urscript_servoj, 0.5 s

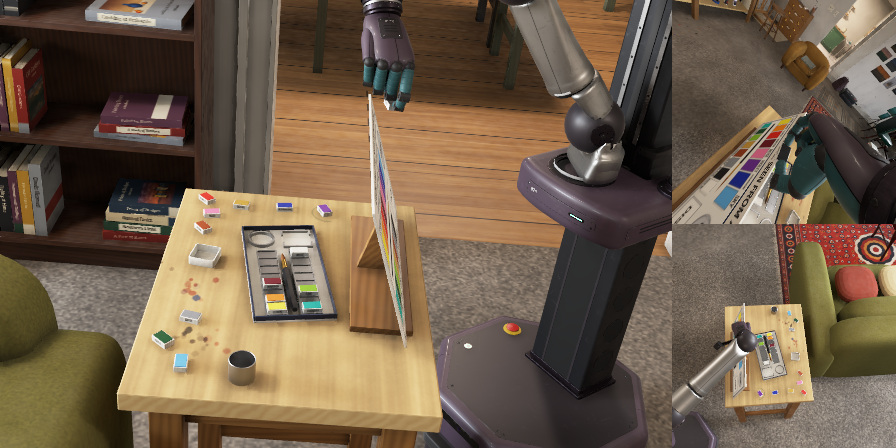R joints 30 38 50 49 4 84 -61, 614 37 306, 0 0 -100, 36 93 0, 14, tips 18 26 107, 17 66 108, 6 45 63, -10 42 56, -22 42 51. Torso joints 546. Base. Camera 1376 976 818, -50 -69 -52, -84 54 9
servoj([0.5305, 0.6583, 0.8665, 0.8602, 0.0697, 1.4703, -1.0618])
rq_move(217)
set_thumb([0.018, 0.026, 0.107])
set_index([0.017, 0.066, 0.108])
set_middle([0.006, 0.045, 0.063])
set_ring([-0.010, 0.042, 0.056])
set_little([-0.022, 0.042, 0.051])
set_torso([0.546])
set_base([0.000, 0.000, 0.0000])

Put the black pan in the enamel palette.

servoj([0.5313, 0.6576, 0.8668, 0.8615, 0.0701, 1.4698, -1.0620])
rq_move(255)
set_thumb([0.018, 0.034, 0.103])
set_index([0.019, 0.058, 0.104])
set_little([-0.021, 0.041, 0.052])
set_base([-0.001, -0.036, 0.0500])
